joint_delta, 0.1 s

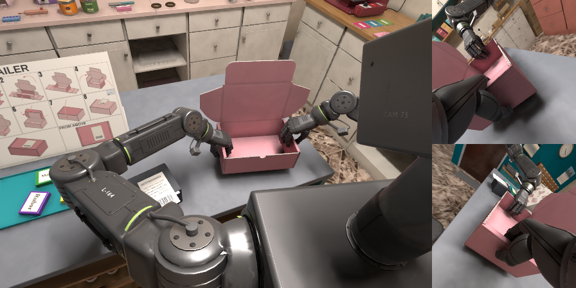R joints 61 52 -66 103 101 -62 -45, 477 -133 86, 0 8 -100, 8 99 8, 5, tips 13 30 104, 18 47 105, 4 49 105, -10 51 103, -23 52 91. L joints 66 49 -80 103 96 -51 -40, 477 97 47, 4 -6 -100, -10 99 -7, 5, tips 13 -30 104, 18 -47 104, 3 -50 104, -11 -51 102, -24 -55 91. Torso joints 736. Base. Camera -29 213 685, 65 -12 -75, -13 -99 5

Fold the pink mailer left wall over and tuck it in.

R492498497497496507495495t503516494i499491497m500497499r500497499l501499500 L490499499495499510492495t501485494i499506498m500501499r500502500l500500500 B500500500
